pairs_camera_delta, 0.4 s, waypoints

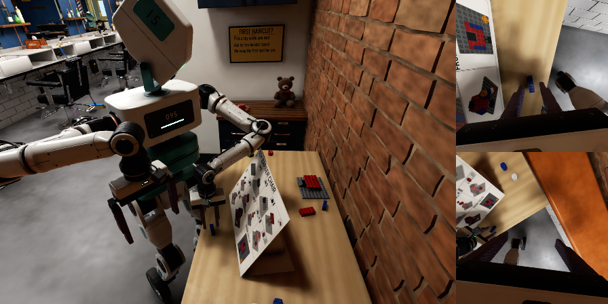R -202 191 659, 5 85 53, -72 39 -57, 128. L -70 297 1002, 5 85 53, -98 15 -15, 42. Base. Camera 819, -5 -85 -53

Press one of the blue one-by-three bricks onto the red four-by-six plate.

L: position x=+4 y=+19 z=+8 rotation rx=-0.1 ry=-1.1 rz=-0.8 | base forward=+0 left=+0 turn_left=+0.0
